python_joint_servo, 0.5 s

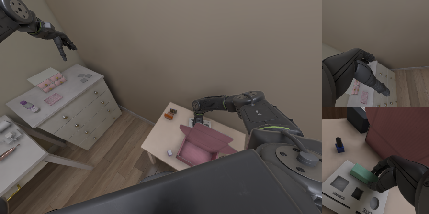R joints 60 45 -112 62 104 -69 -135, 380 -382 832, 5 -27 -96, -88 44 -16, 20, tips 13 21 104, 20 54 105, 5 54 106, -8 35 47, -18 35 43. L joints 109 30 -108 45 107 -58 1, 722 264 1299, 0 0 -100, -98 22 0, 81, tips 13 10 103, 18 -89 104, 3 -90 105, -11 -90 102, -24 -88 86. Torso joints 899. Base. Head -15 54. Camera 126 -19 1560, 57 -15 -81, -26 -97 0
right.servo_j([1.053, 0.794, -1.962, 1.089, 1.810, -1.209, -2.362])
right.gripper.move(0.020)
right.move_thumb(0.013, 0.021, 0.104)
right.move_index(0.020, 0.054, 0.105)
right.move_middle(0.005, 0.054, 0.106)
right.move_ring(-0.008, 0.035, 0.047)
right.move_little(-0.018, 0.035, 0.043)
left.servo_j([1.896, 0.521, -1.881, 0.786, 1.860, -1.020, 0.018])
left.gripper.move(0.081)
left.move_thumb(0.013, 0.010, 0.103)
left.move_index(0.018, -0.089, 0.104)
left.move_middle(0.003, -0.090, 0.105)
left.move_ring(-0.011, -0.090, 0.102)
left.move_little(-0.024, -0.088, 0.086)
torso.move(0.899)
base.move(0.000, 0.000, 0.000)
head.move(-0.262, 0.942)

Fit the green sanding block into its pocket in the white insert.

right.servo_j([1.043, 0.787, -1.962, 1.082, 1.805, -1.202, -2.370])
right.gripper.move(0.006)
right.move_thumb(0.014, 0.035, 0.101)
right.move_index(0.019, 0.047, 0.103)
right.move_middle(0.005, 0.047, 0.103)
left.servo_j([1.896, 0.520, -1.881, 0.784, 1.861, -1.021, 0.017])
